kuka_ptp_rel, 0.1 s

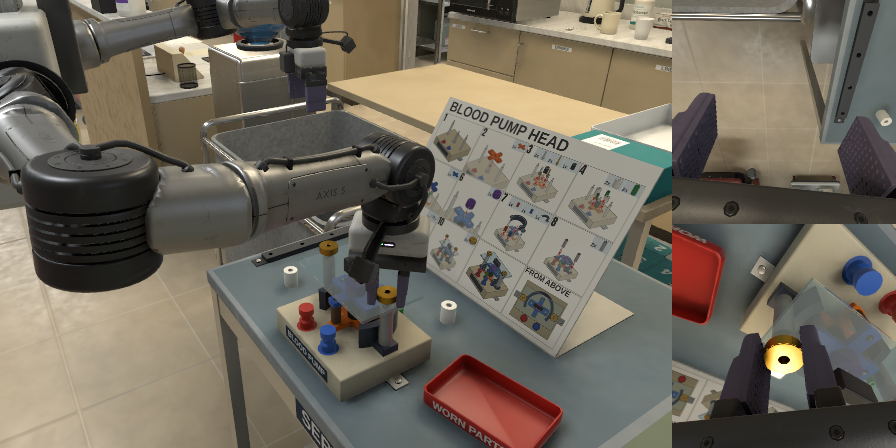R joints 114 80 -121 101 93 -82 -37, 442 -520 137, 0 0 -100, -83 55 0, 26. L joints 97 14 -84 89 97 -97 75, 520 -7 250, 0 0 -100, 0 -100 0, 94. Torso joints 323. Base. Camera 155 -1045 563, 33 81 -48, 92 -38 -1

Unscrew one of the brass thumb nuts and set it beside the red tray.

R: PTP_REL {A1 -0.83, A2 0.08, A3 0.97, A4 0.00, A5 -0.11, A6 -0.21, A7 -11.93}
R: GRIP(0.0)
